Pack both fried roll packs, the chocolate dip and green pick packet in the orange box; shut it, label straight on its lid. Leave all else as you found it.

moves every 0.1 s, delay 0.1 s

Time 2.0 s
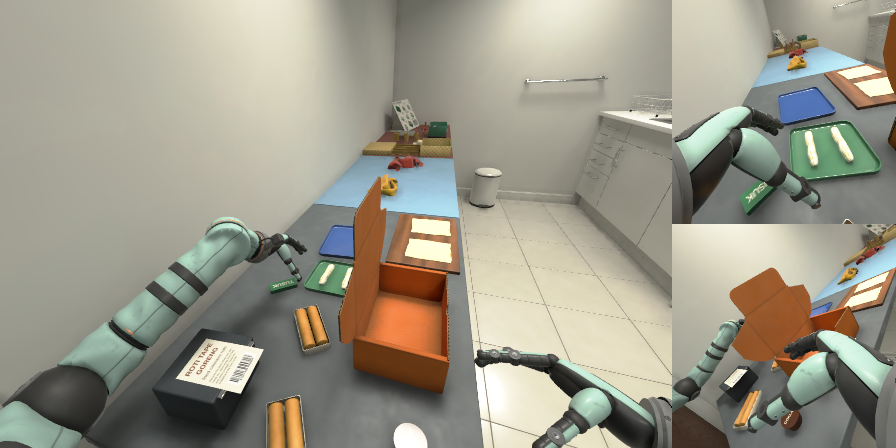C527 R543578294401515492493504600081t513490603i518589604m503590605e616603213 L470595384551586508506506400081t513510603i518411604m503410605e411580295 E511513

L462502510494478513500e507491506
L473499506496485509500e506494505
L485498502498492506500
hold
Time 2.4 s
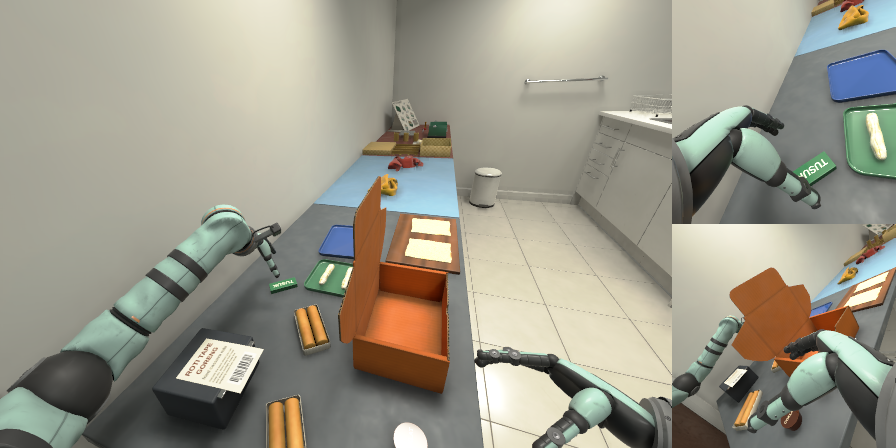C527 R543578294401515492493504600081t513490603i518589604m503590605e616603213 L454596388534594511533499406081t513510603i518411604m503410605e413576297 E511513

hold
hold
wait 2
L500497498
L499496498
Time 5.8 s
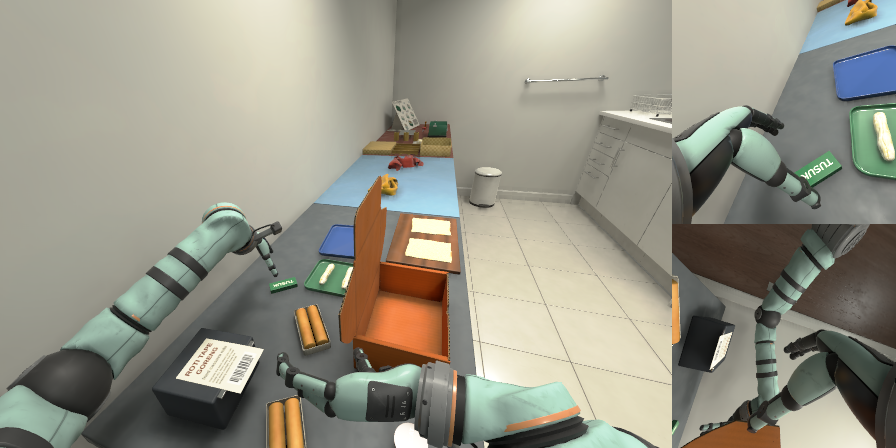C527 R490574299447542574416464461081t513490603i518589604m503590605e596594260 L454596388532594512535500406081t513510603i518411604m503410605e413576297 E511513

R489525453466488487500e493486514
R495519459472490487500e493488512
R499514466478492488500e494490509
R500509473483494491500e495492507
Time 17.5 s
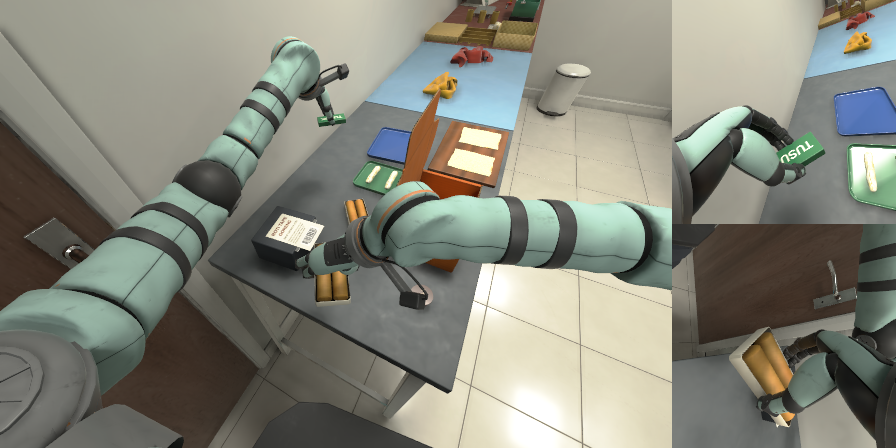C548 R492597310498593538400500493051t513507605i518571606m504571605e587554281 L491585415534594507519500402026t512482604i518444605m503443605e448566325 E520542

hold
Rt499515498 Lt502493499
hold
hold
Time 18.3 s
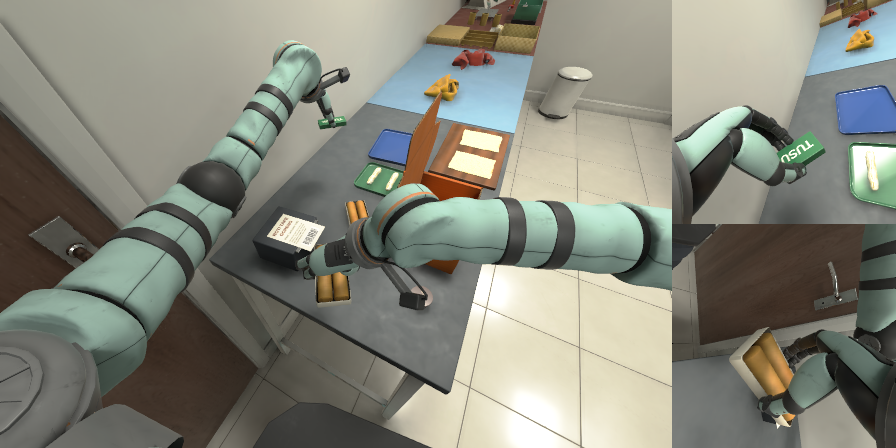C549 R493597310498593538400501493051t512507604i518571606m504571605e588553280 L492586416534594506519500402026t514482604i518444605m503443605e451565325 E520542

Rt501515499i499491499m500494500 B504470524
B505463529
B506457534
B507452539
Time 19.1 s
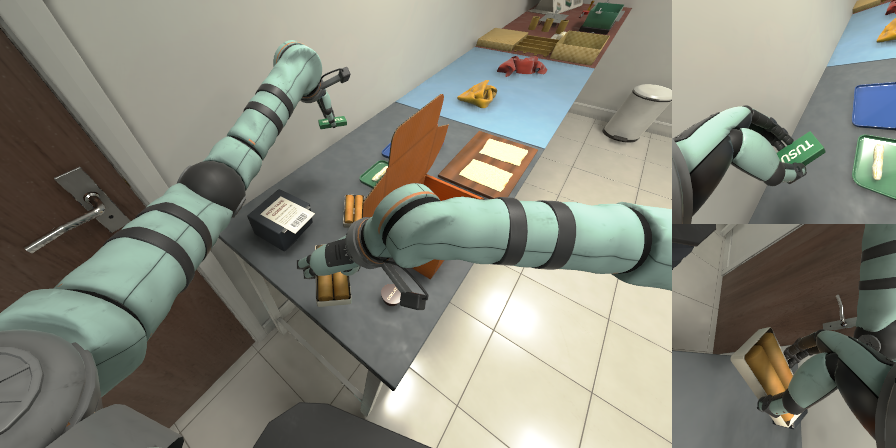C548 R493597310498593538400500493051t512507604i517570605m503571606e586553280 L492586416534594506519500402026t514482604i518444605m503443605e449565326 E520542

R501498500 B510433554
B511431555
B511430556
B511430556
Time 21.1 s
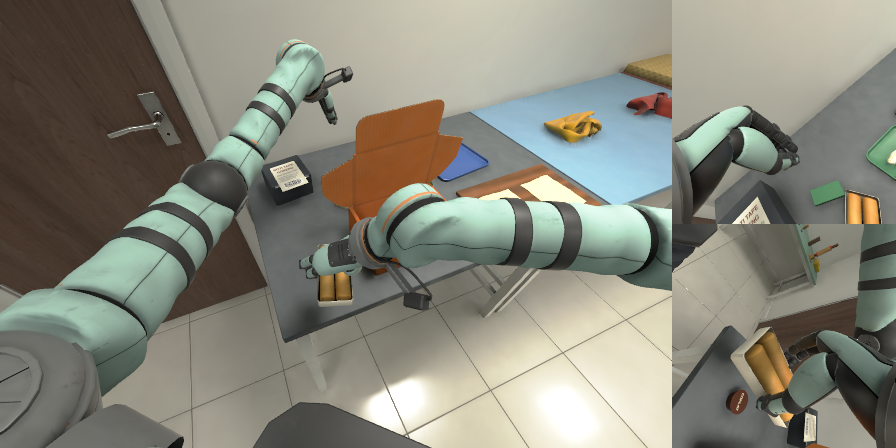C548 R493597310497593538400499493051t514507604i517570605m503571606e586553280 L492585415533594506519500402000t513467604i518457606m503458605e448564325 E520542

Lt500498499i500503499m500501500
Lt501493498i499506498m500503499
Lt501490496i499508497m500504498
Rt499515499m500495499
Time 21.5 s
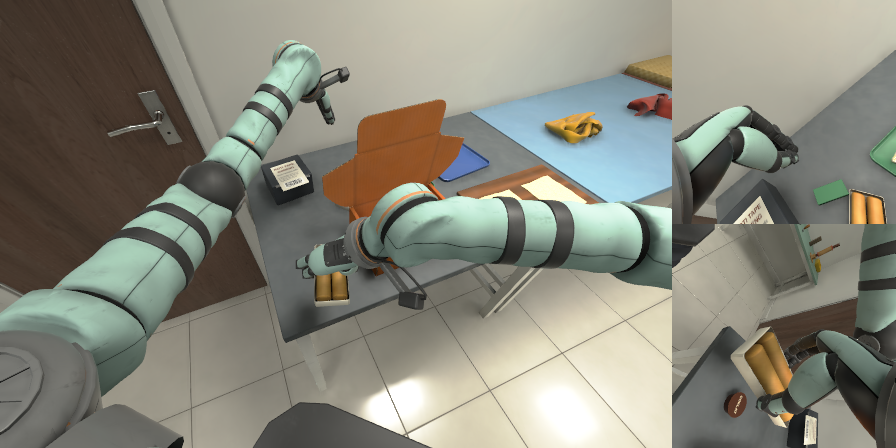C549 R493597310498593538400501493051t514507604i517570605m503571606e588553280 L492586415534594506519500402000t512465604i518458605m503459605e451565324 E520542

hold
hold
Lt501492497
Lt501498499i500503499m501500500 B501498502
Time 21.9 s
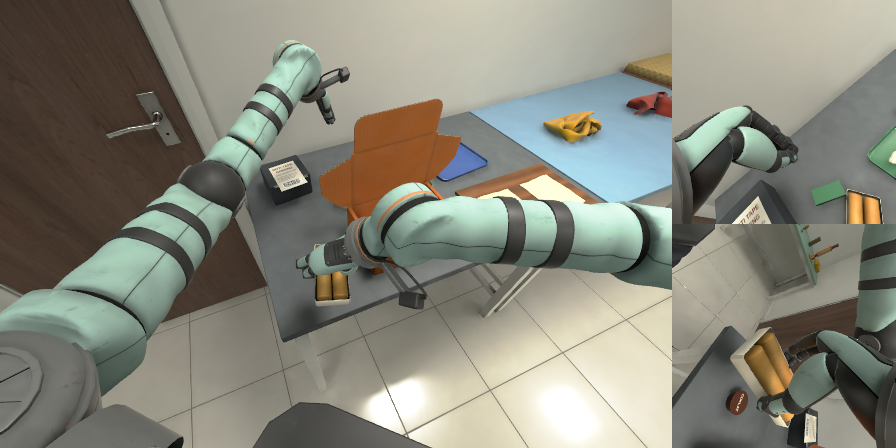C549 R492597310498593538400500493051t513507605i517570605m503571606e586553281 L491586416533594506519500402000t512464604i518458605m503460605e449564325 E520542

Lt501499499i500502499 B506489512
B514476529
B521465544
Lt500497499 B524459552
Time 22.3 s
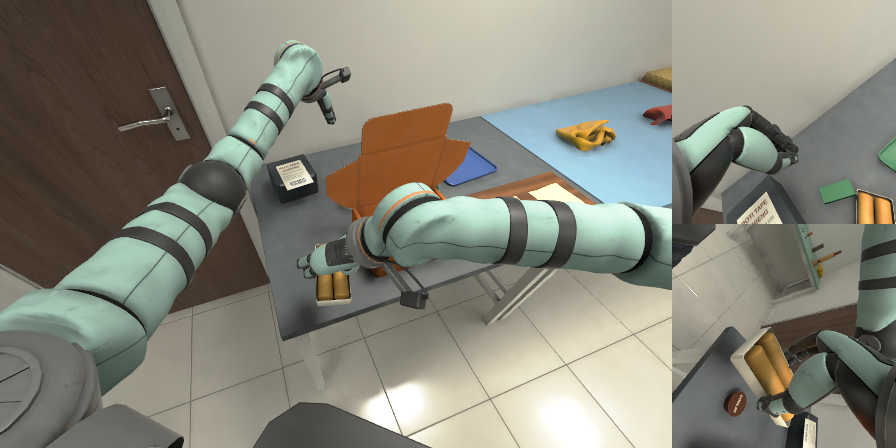C548 R494597311498593538400501493051t513507605i517570605m503571606e589553279 L493585416534594506519500402000t512466604i518458605m504459605e452564326 E520542

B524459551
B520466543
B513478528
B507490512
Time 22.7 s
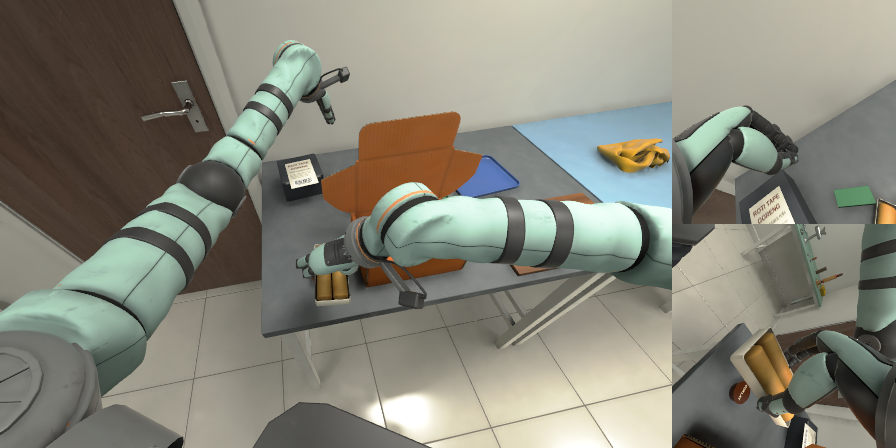C549 R491597310497593537400499493051t513507605i517570605m503571606e583553279 L490586415533594506519500402000t512466604i518458605m504459605e447564324 E520542

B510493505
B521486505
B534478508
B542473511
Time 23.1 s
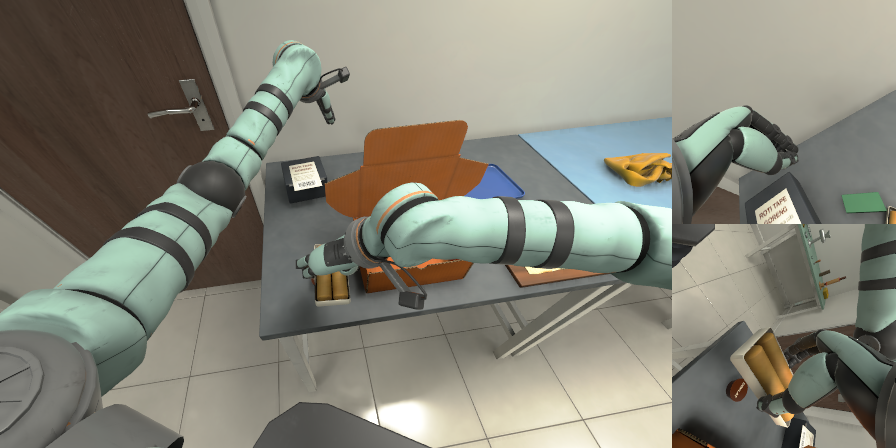C548 R494597311499592538400501493051t513507605i517570605m503571606e589553281 L492585416535594507519500402000t512466604i518458605m504459605e452565326 E520542

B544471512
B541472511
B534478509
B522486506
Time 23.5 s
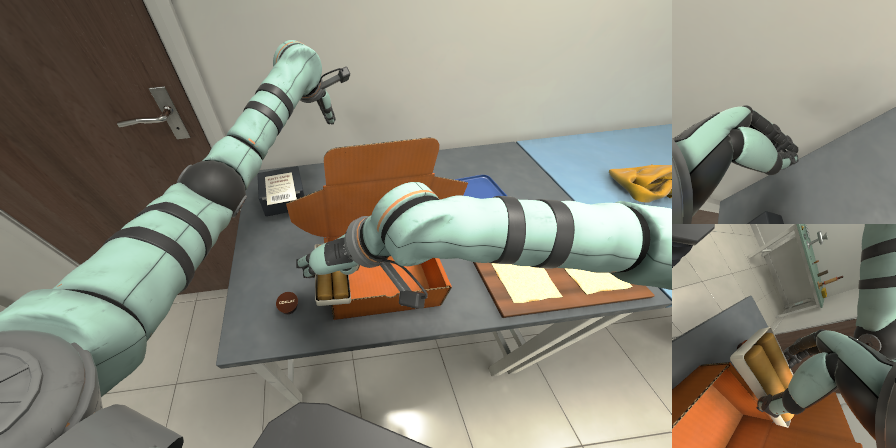C549 R491597310497593537400499493051t513507605i517570605m503571606e583553277 L491586415533594506519500402000t512466604i518458605m504459605e446564322 E520542

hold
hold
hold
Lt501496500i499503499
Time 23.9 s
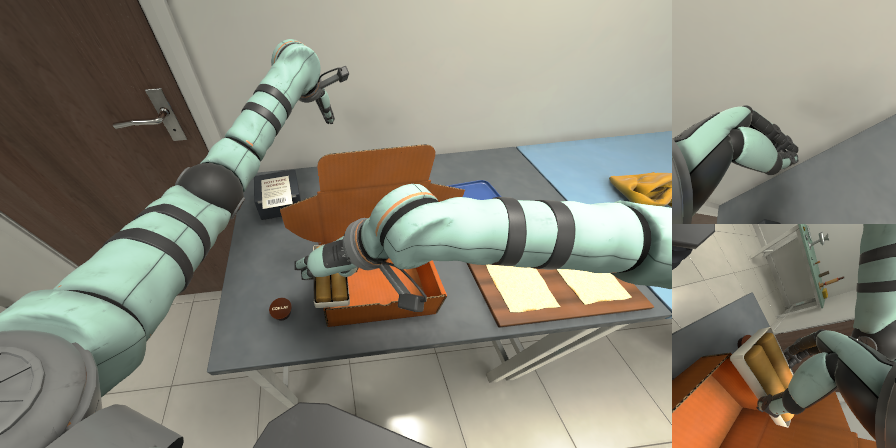C549 R492597310498593538400500493051t513507605i517570605m503571606e587552281 L491585415534594507519500402000t512466604i518458605m504459605e449565324 E520542

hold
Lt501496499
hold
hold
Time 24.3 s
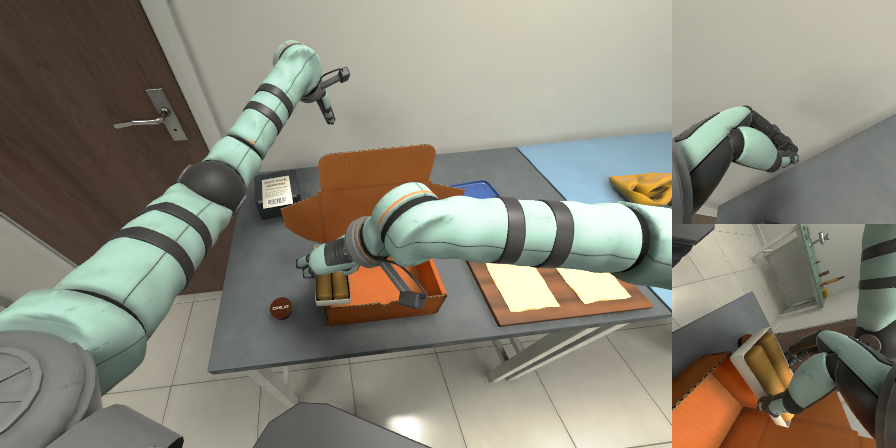C549 R492597310498593537400500493051t513507605i517570605m503571606e586553280 L491586416533594506519500402000t512465604i517458605m504459605e449564324 E520542

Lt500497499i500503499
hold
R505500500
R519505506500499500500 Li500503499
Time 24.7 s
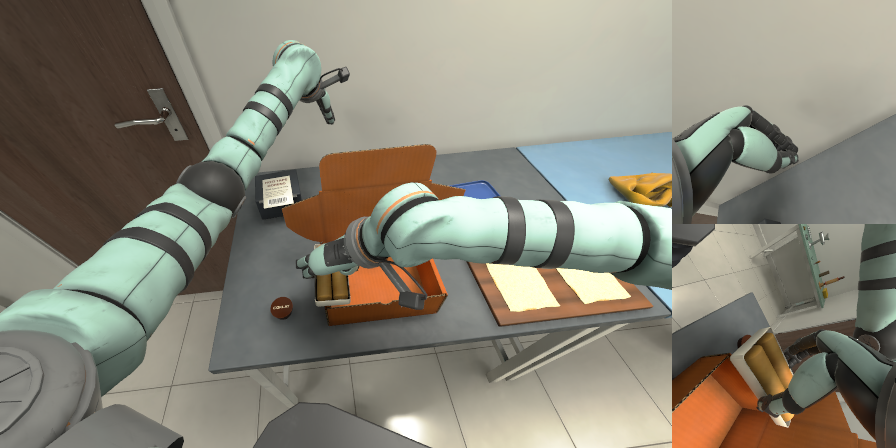C548 R492597310498593538400500493051t513507605i517570605m503571606e587553281 L491586416533594506519500402000t512466604i518458605m504459605e450565325 E520542

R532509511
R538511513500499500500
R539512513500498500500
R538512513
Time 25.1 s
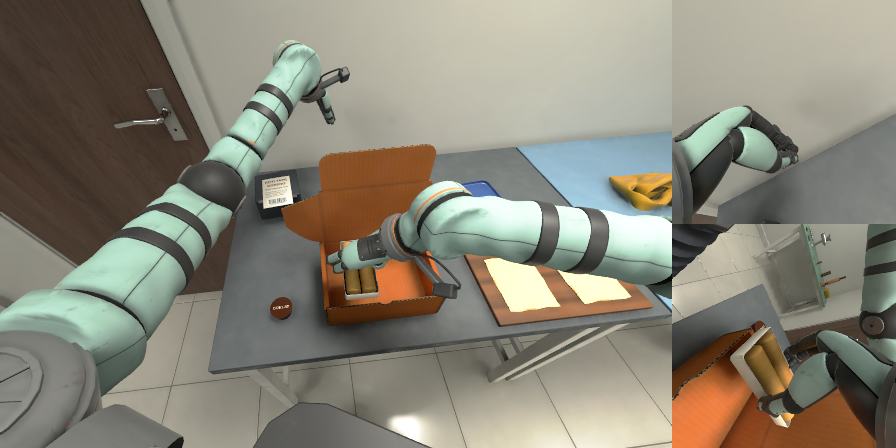C549 R506602316497593538400500491051t513507605i517570605m503571606e595555275 L491586416533594506519500402000t512466604i518458605m504459605e449564324 E520542

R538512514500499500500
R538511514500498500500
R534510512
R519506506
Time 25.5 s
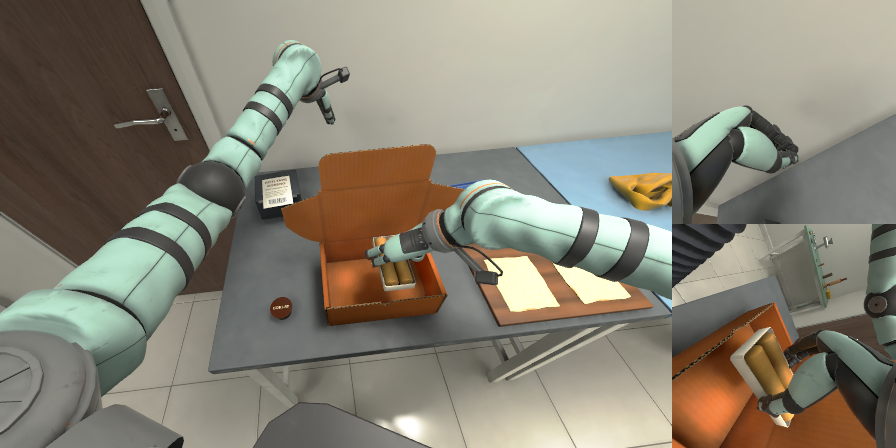C549 R523608322495593537401499488051t513507605i517570605m503571606e604560268 L491586416533594506519500402000t512466604i518458605m504459605e449565324 E520542

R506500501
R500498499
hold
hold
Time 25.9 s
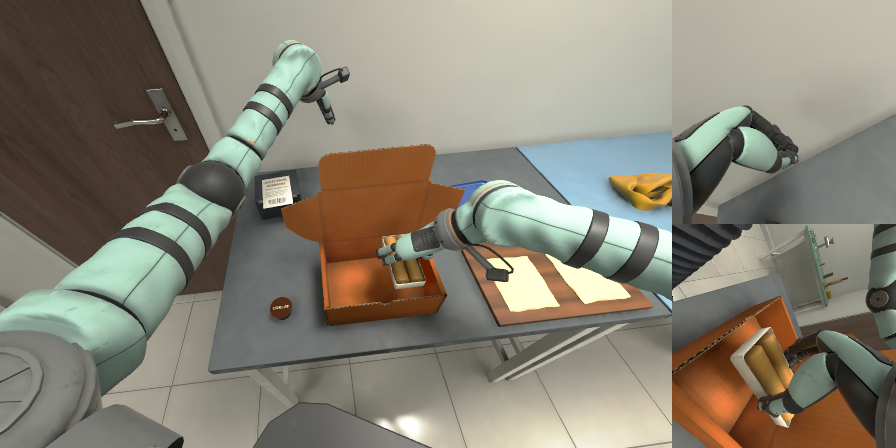C549 R526609323495593537401500488051t513507605i517570605m503571605e606561266 L491586416533594506519500402000t512466604i518458605m504459605e449565324 E520542

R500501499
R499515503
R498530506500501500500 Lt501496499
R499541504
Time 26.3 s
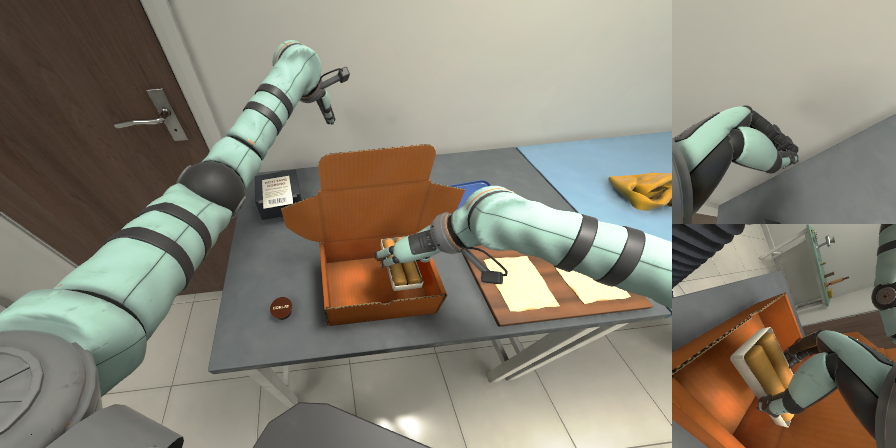C548 R525614325496593537401500489051t513507605i517570605m503571605e605563266 L491586416533594506519500402000t512466604i518458605m504459605e449565325 E520542

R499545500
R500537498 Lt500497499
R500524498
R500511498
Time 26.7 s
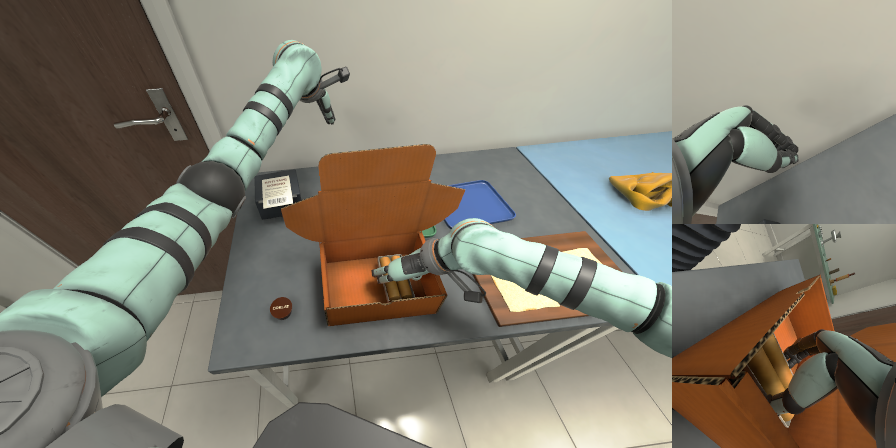C549 R525631325496593537401500489051t513507605i517570605m503571605e602574265 L491586415533594506519500402000t512465604i518458605m504459605e449565324 E520542

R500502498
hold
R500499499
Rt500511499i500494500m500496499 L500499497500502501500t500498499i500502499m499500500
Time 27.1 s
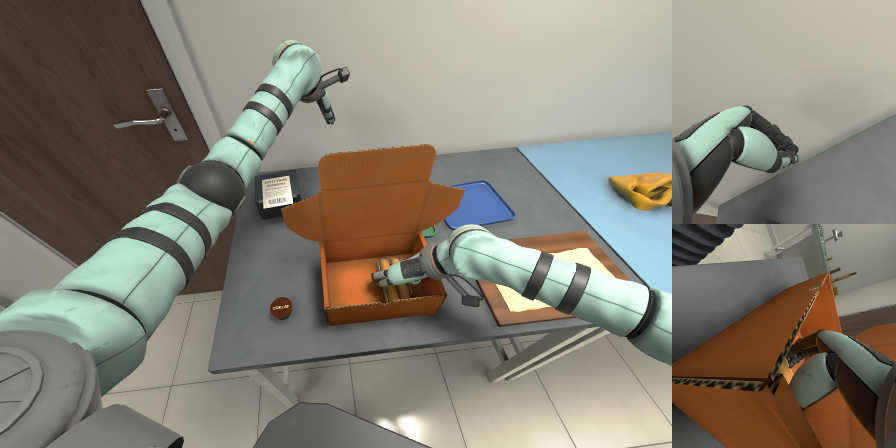C549 R525634325496593537401500489051t513507605i517570605m503571605e601577265 L491586416533594506519500402000t512466604i518458605m504459605e449565325 E520542

Rt500504500i500498500m500499500 L501502492500510506500t500508502i501491502m499489503
Rt500499500i500501500m500501500 L501505486499519511500t500529502i502470503m499473504
Rt500499500i500501500m500501500 L501507483500523512500t501541500i500460501m500458501
R500494499t500498500i500502500m500502500 L501508483501525511500t501535498i499465497m501468499
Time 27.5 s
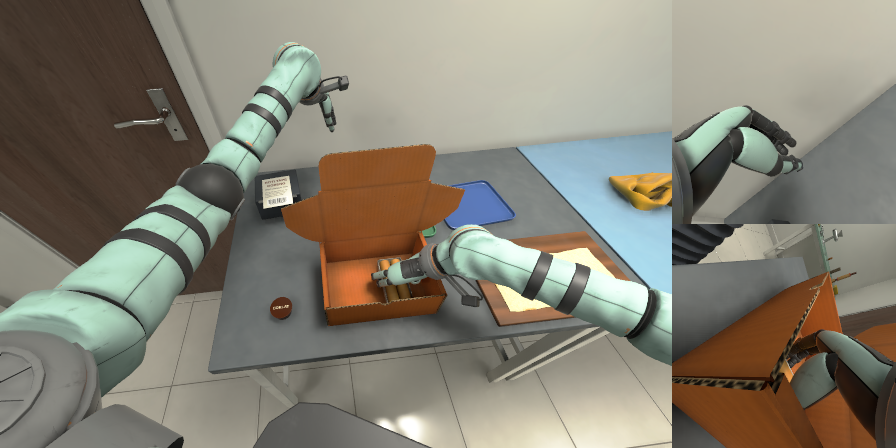C549 R525634326496593537401500489054t513505604i517572605m503572605e601577265 L491588412523597500500500400029t512482607i520439609m503441609e449565324 E520542

R500475499t500498500i500502500m500502500 L501509482501526510500m501480497
R500455499t500496500i500504500m500504500 L501508481502526509500t500508498m500491497
R500447498t500497500 L501509481502526506500m500495498
R502449497499503500500t500499500 L500509481502526505500
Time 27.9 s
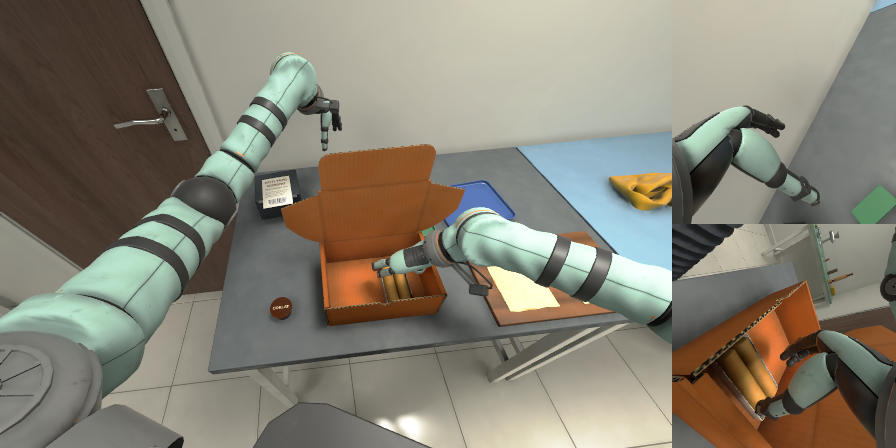C549 R525621325496593537401500489060t513503605i517575605m503575605e603571266 L491593404508600497461501408081t513509604i518412605m503413606e444570323 E520542

R512464492495512500500 L500509481502527504500
R523481488492521500500 L501509481502527503500
R532490489491524501500 L501510481502527502500
R538492492491525502500 L501509481501527501500
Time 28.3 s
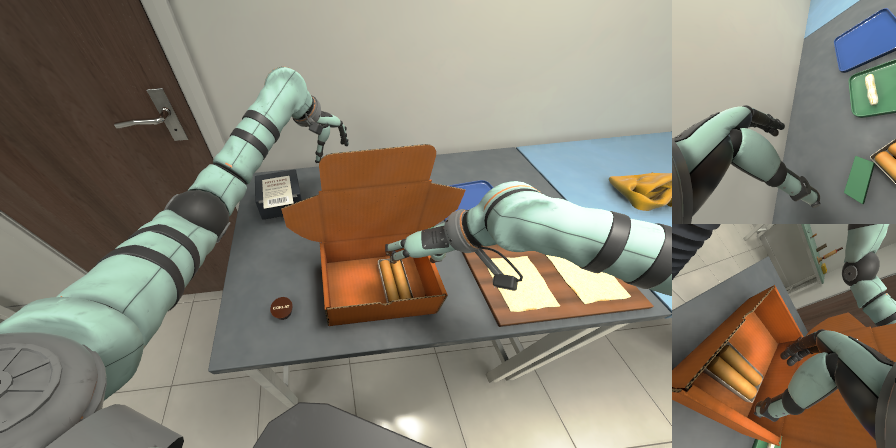C549 R533608322504595530401500512062t513502605i517576605m503576605e610559264 L492598397501600500428500431081t513509604i518412605m504412605e441575321 E520542

R543492498491526503500e519483479 L500509480501527501500
R546492505491526504500 L500510480501527501500
R548493513492526504500 L500510481501528500500
R547495521493526504500 L500509481502527500500
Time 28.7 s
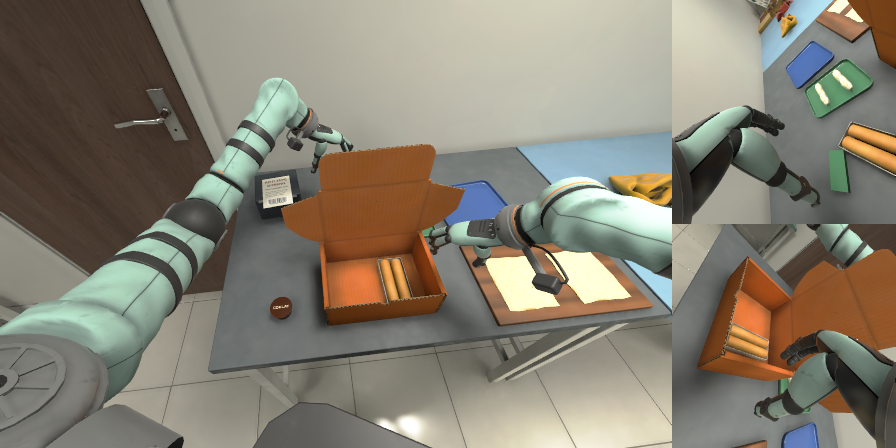C548 R552605323507599515413499549062t513502605i517576605m503576605e618551254 L491603389499600502406500466081t513509604i518412605m504412605e438579320 E520542

R542499529494526505500 L500510481502527501500
R536504535495526506500 L499510481503527501500
R527509540496526506500 L499510481504527500500
R518512540497524505500 L499510481505527499500
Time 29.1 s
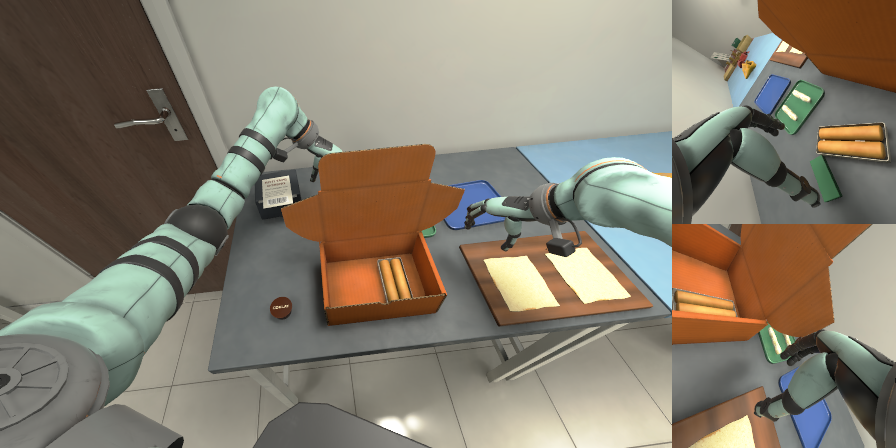C548 R570606336502600503439499579062t513502605i517576605m503576605e619550253 L491607381500600508400500507081t513509604i518412605m504412605e438581319 E520542

R509508525499515503500 L499510481506526498500
L499509481507525497500
R499499499 L499508480509525496500
L499509481510525494500
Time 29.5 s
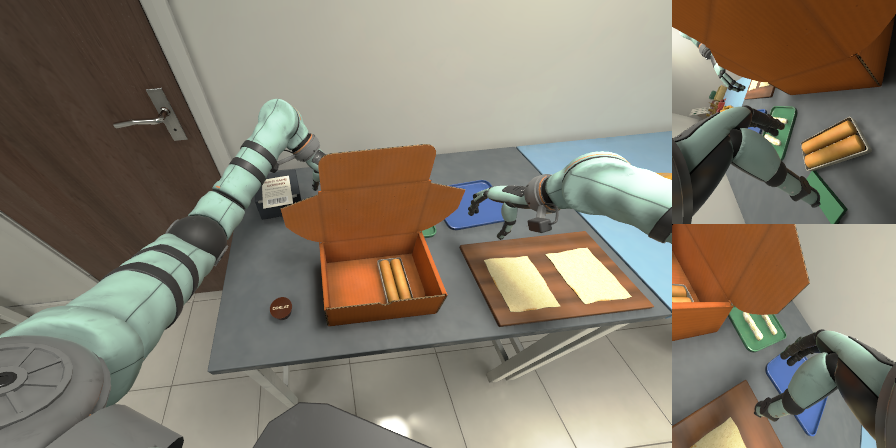C549 R573609345497600500455499589062t513502605i517576605m503576605e615553258 L492612373509598517411500546081t513509604i518412605m504412605e437585316 E520542

L498509482510524492500
L498508485509521492500
L498505491505513495500
hold
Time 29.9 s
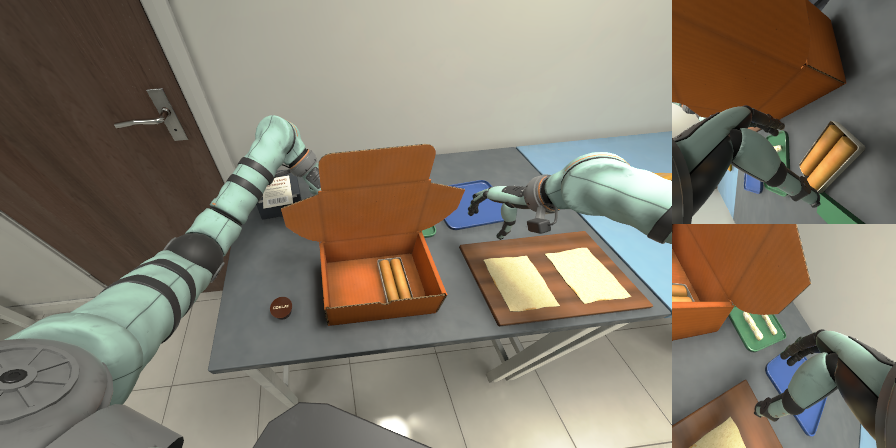C549 R573609345498600501454498589062t513502605i517576605m503576605e615553258 L492616367527593526431500572081t513509604i518412605m504412605e435591312 E520542

hold
L500498498500500500500
hold
L500498499
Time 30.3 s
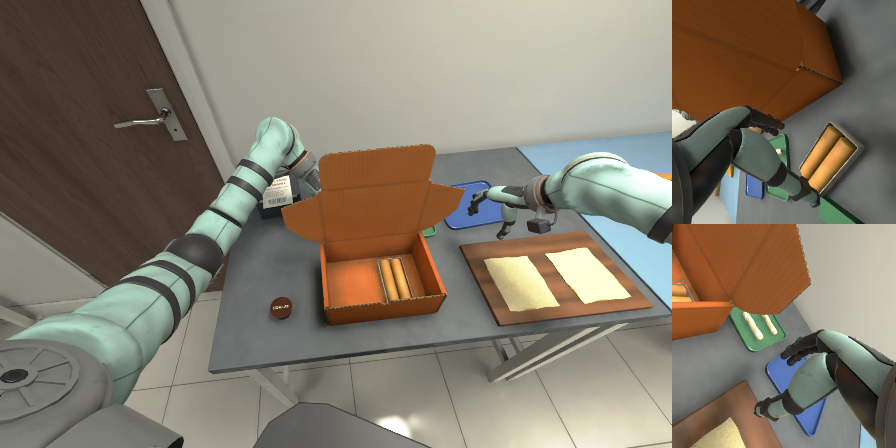C549 R573609345498600501454498589062t513502605i517576605m503576605e615553258 L491617367528593525432500574081t513509604i518412605m504412605e434592312 E520542

L501501500t500495501i500502501m500503500
L504514501t500492501i500505501m500505500
L507527503m500505500
L507530503t500495500i500504500m500505500
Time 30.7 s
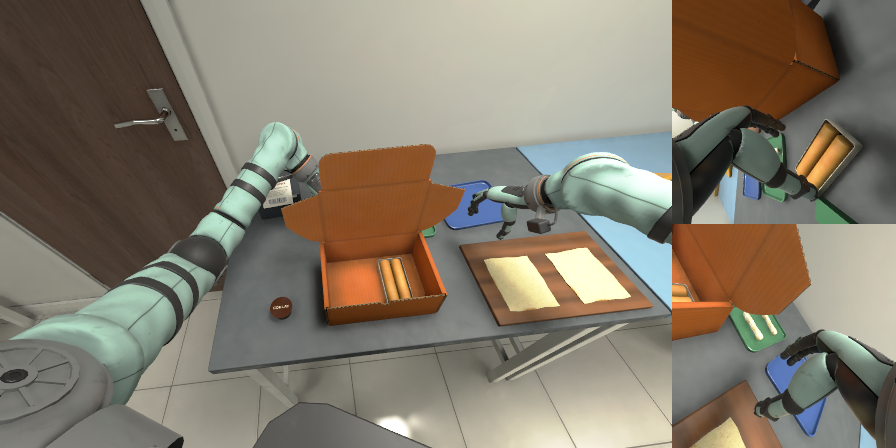C548 R573609345498600501454498589062t513502605i517576605m503576605e615553258 L493621368528593525432500574075t513503605i518416606m504415605e436592312 E520542

L507526503t500496500i500504500m500505500
L505521503t500496500m500505500
L503516502t500496500i500504500m500505500
L502508500t500496500m500505500
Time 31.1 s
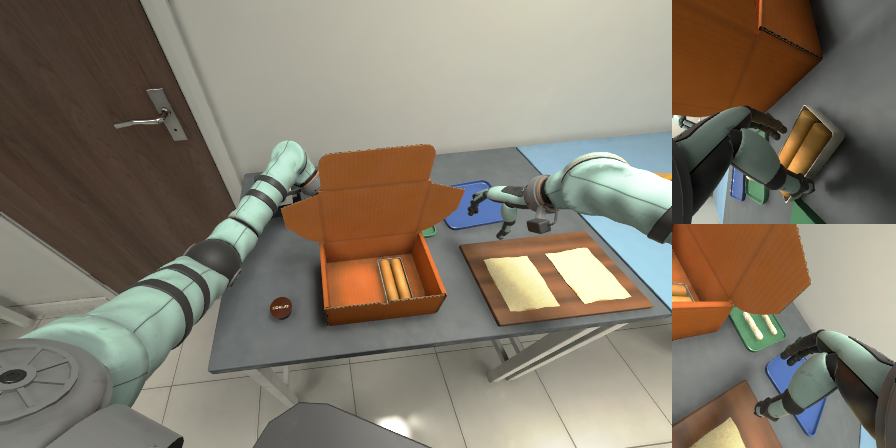C549 R573609345498600501454498589062t513502605i517576605m503576605e615553258 L495633370528593525433501574065t513498605i518421606m504421605e442594311 E520542

Lt500496500i500503500m500505500
Lt500496500i500503500m500505500
Lt500496500i500503500m500505500
Lt500496500i500503500m500505500
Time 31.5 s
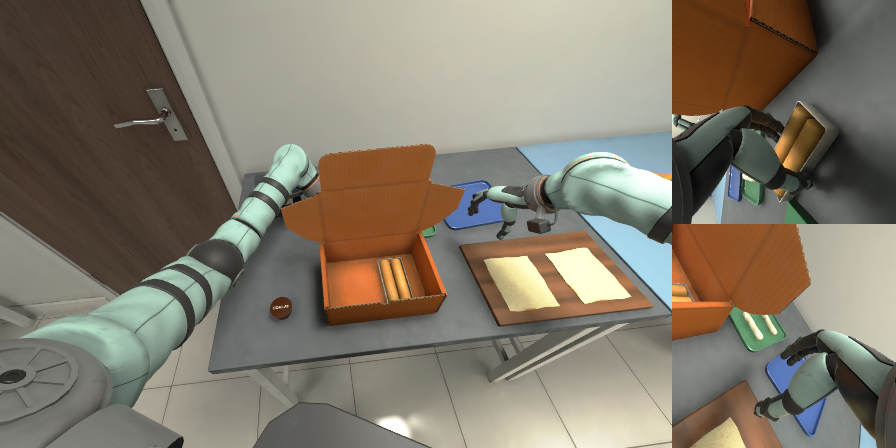C549 R573609345498600501454498589062t513502605i517576605m503576605e615553258 L496634370528593525432500574055t513494605i518425606m504428605e443594311 E520542

Lt500501500i500503500m499500500
Li500503500m500499500
Li500504500
hold
Lt500496500i500501500m500501500
Lt500490500i500503500m500503500
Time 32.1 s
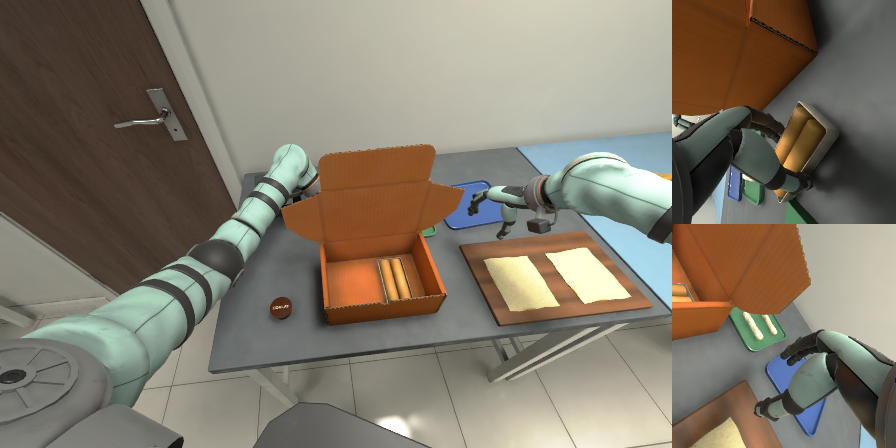C549 R573609345498600501454498589062t513502605i517576605m503576605e615553258 L496634370528593525432500574054t513495605i518429606m504428605e443594311 E520542

Lt500485499i500506499m500505499
Li500508499
Lt501486499i499510499m500506499
L499495498m500507500
L498480498
L494466496t500486499e493496502
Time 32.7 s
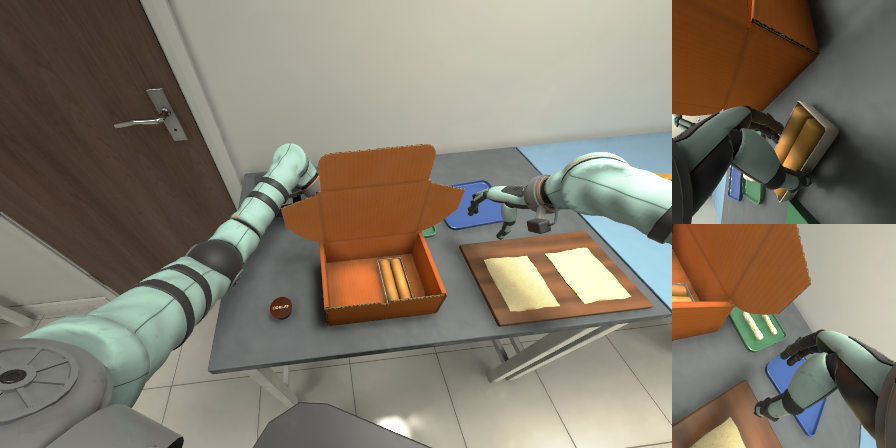C549 R573609345498600501454498589062t513502605i517576605m503576605e615553258 L496633370528593525432500574051t513493605i517429605m504429605e443594311 E520542

L479473487
L464489478
L456502473
L454508472
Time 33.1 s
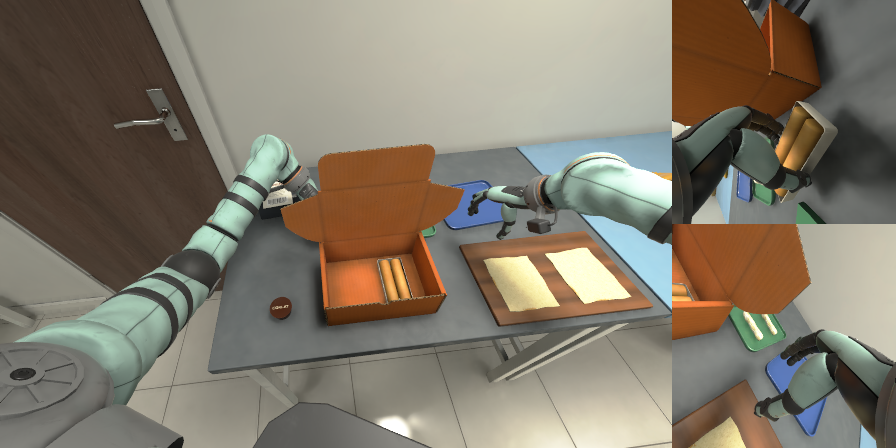C549 R573609345498600501454498589062t513502605i517576605m503576605e615553258 L485625363527593526432499573051t513493605i517429605m503429606e432597308 E520542

L455507470499499500500
L456505468499497500500e462511469
L459501464499495499500e463510464
L462497461499493500500e463507461
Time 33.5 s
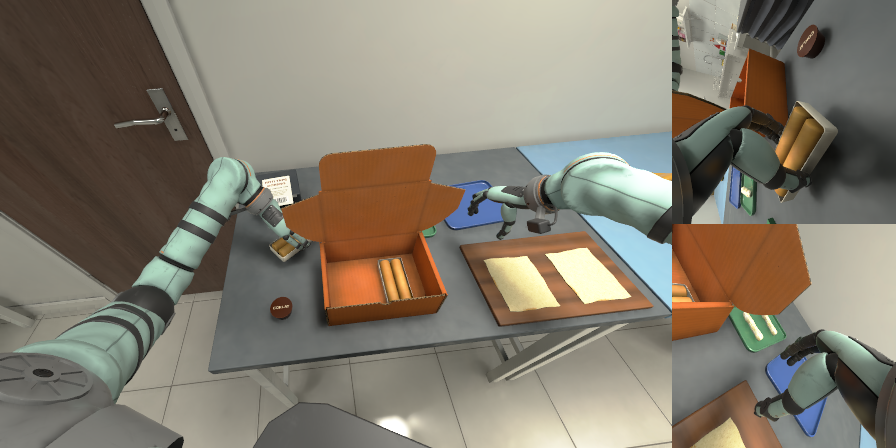C549 R573609345498600501454498589062t513502605i517576605m503576605e615553258 L466628350527592527430500571051t513493605i517429605m503429606e414603295 E520542

L470490458499490500500e466505459
L482483455498486500500e472504457
L500477457499481500500
L518472462499478500500
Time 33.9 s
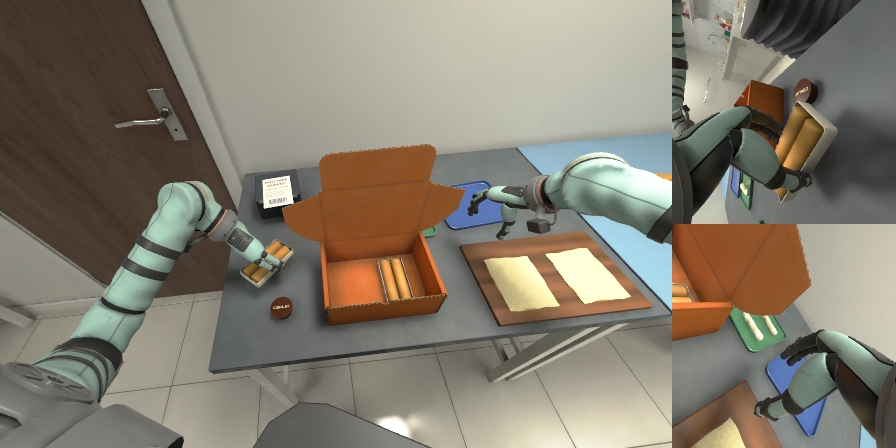C548 R573609345498600501454498589062t513502605i517576605m503576605e615553259 L455623332521593531417500556051t513493605i517429605m503429606e399606276 E520542

R501499499 L534472471499478500500
L544475480499478500500e514508508
L549480488500479499500e525511520
L552484494500481499500e532509529
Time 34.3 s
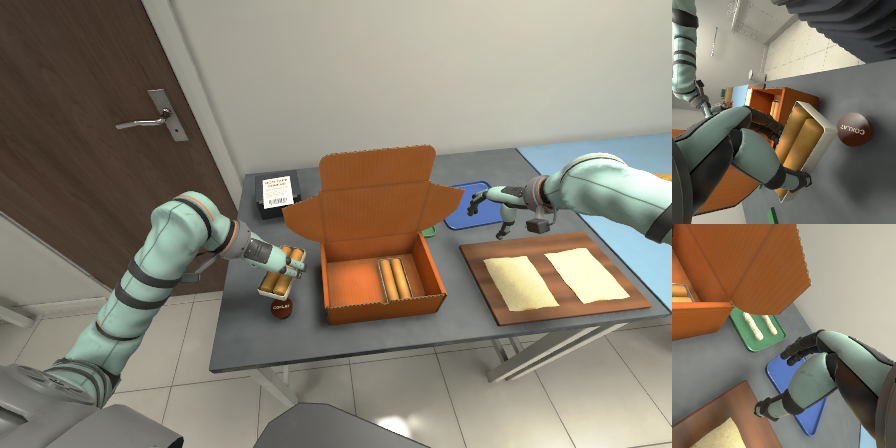C548 R573610346498600501454498589062t513502605i517576605m503576605e615553259 L470612322508593536403499525051t513493605i517429605m503429606e400608271 E520542

L554488499500482499500e541508532
L555492502501483499500e548508530
L555496504501485499500e553508524
L551499506501487499500e552507517
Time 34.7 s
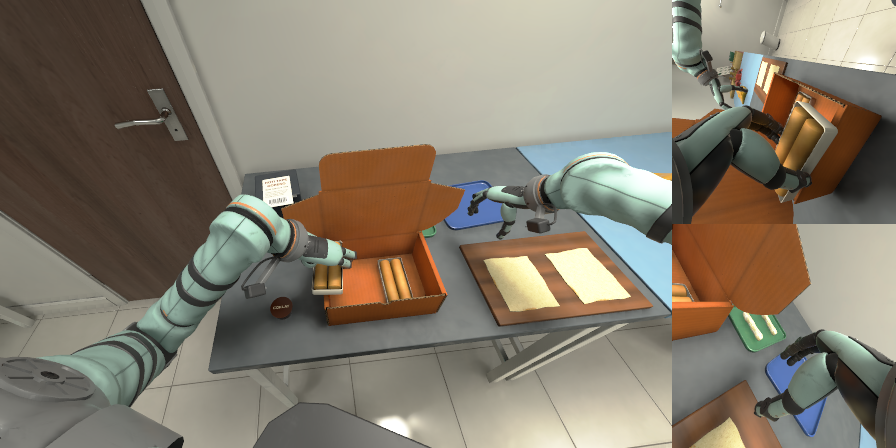C548 R573609345498600501454498589062t513502605i517576605m503576605e615553259 L493609322498593537400499499051t513493605i517429605m503429606e416612284 E520542

L532499504501492499500t499486499i501509500m500505499
hold
L501498499
hold
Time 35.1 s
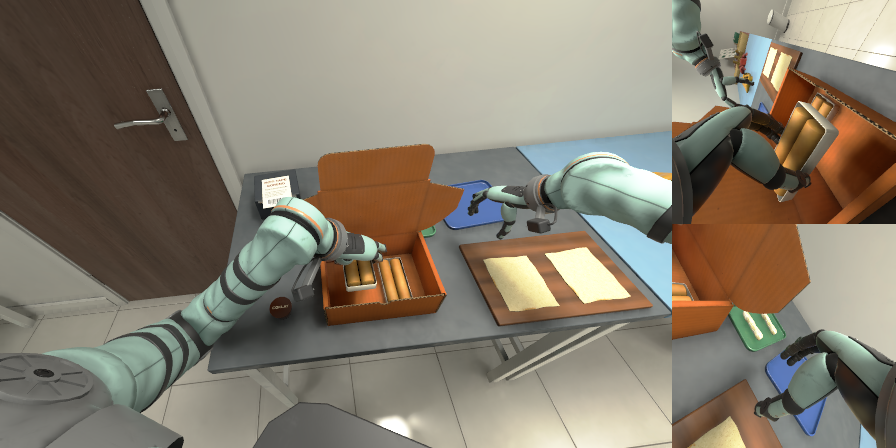C548 R573609345498600501454498589062t513502605i517576605m503576605e614553259 L504609323495593537401499489051t512493605i518429606m503429606e430613288 E520542

L499502500500500499500
L499519500
L500537500
L500545500
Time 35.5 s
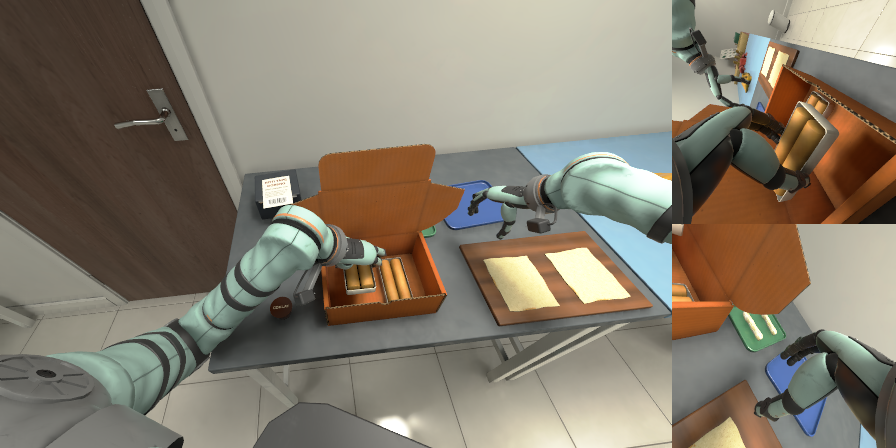C548 R573609345498600501454498589062t513502605i517576605m503576605e615553259 L504615324496593537401500489051t512493605i518430606m503429605e429615285 E520542

L499544500500501499500e491510473
L499534499
L499522499
L499510499
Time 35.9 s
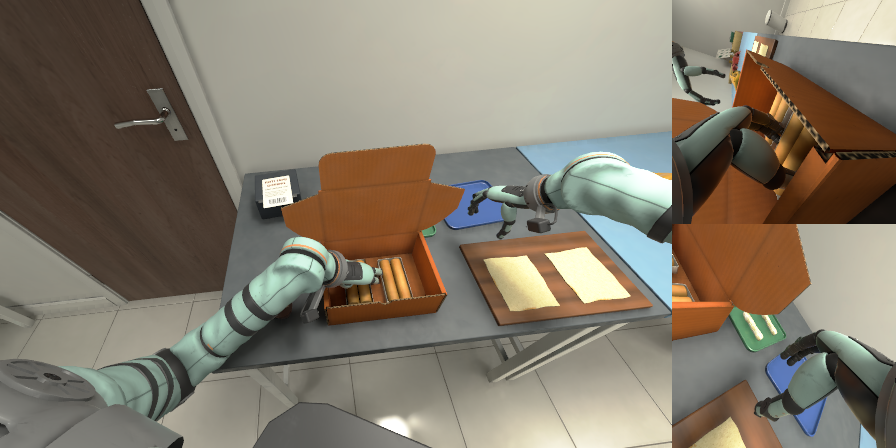C548 R573609345498600501454498589062t513502605i517576605m503576605e615553259 L504632324497593537401501489051t512493605i519430606m504429605e425619274 E520542

hold
Lt502486499i499509499m500506499
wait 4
L500499500
hold
hold
Lt501489499i500506500m500504499
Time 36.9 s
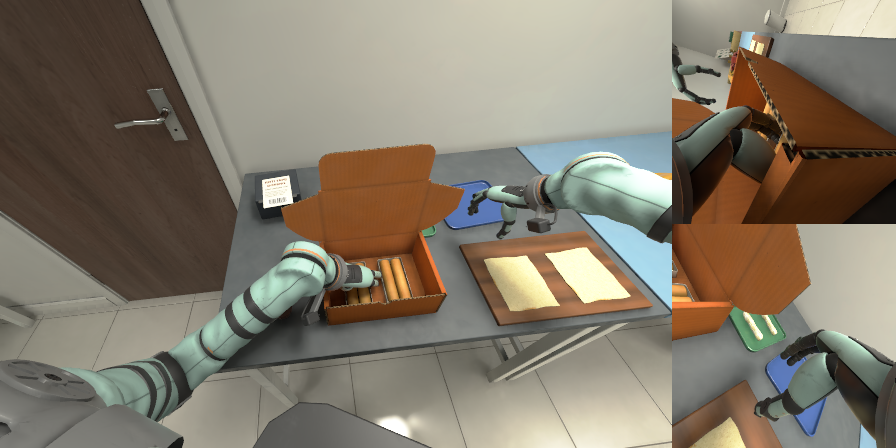C548 R573609345498600501454498589062t513502605i517576605m503576605e615553259 L504634324497593537401501490052t512494605i518429605m504429605e424619273 E520542

Lt500496500i500502500m500501500
Lt500501500i500499500m500499500
L499499499t500501500i500499500m500499500
Lt500501500i500498500m500498500
Lt500502500i500498500m500497500
Lt500506500i500494500m500494500
Lt500508500i500491500m500492500
hold
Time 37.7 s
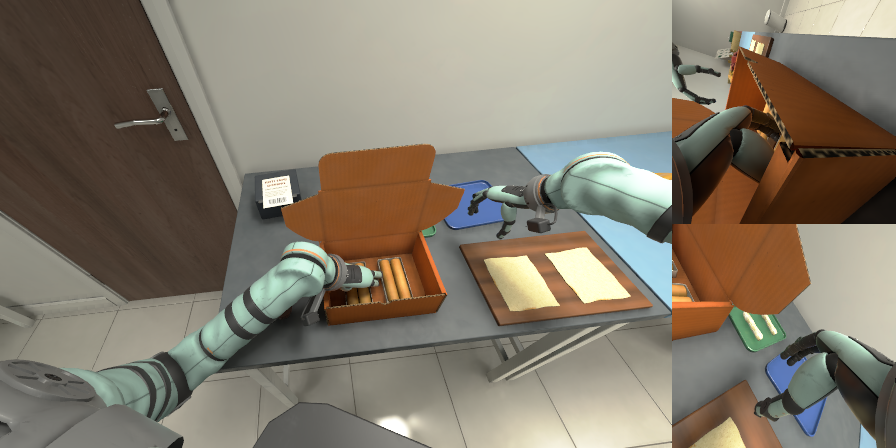C548 R573609345498600501454498589062t513502605i517576605m503576605e615553259 L504634324497593537401501490062t512499605i518424606m503423605e424619273 E520542

hold
hold
hold
L500495499
L500476499
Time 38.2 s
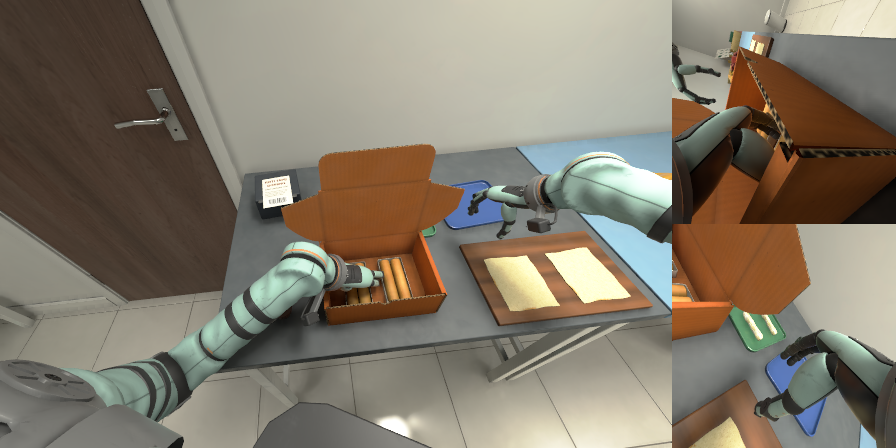C548 R573609345498600501454498589062t513502605i517576605m503576605e615553259 L504634324497593537401501490072t512504605i518418605m503419605e424619273 E520542

L499455500
L498446500
L494449499500502501500e509486531
L476465495499511501500e485486518
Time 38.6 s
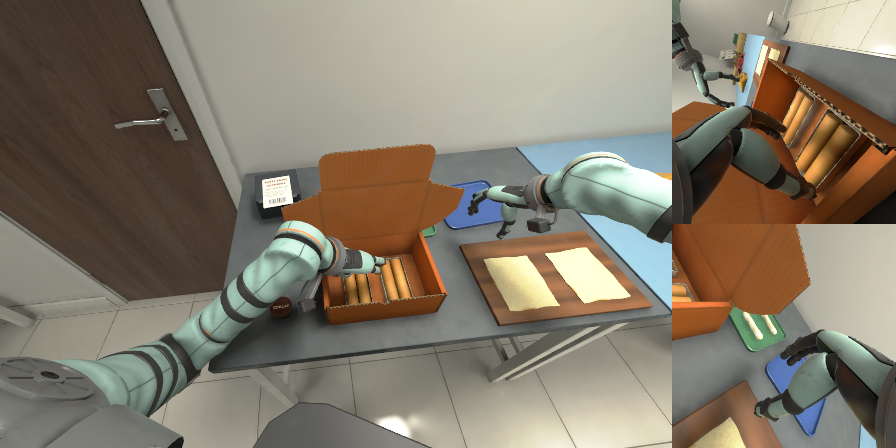C548 R573609345498600501454498589062t513502605i517576605m503576605e615553259 L504618324497593537401501490072t512504605i518418605m503419605e427616282 E520542

L457483490499520500500e457486501
L449494485499524500500e447487486
L448501481499524500500e449488476
L450508477498520500500e456491466
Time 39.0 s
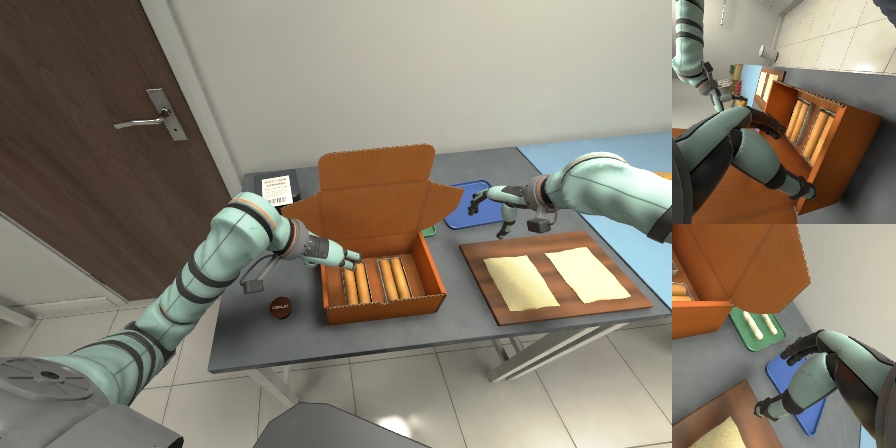C548 R573609345498600501454498589062t513502605i517576605m503576605e615553259 L489609320506593536401501515072t512504605i518418605m503419605e412611283 E520542

L453513475498517501500e462493460
L454515477499515501500e468491458
L456516481499514501500e474491461
L472510488499508501500e485493477
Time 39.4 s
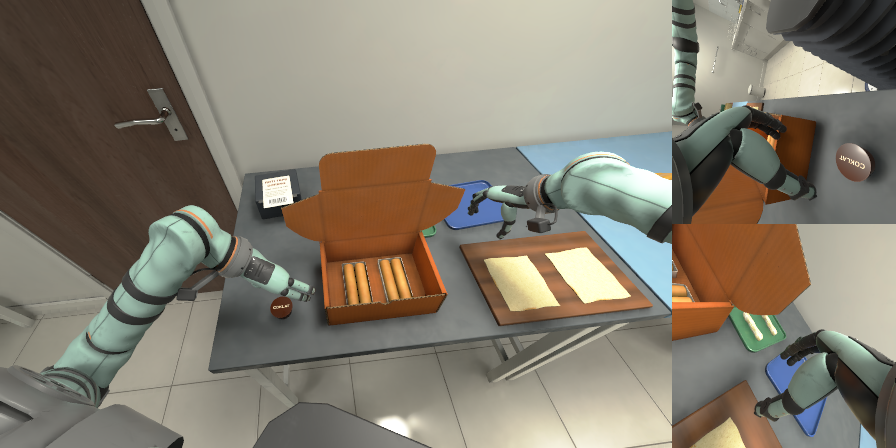C548 R573609345498600501454498589062t513502605i517576605m503576605e615553259 L468614310516593532409501541072t512504605i518418605m503419605e395607265 E520542

L490503495499503501500e495496494
hold
hold
hold
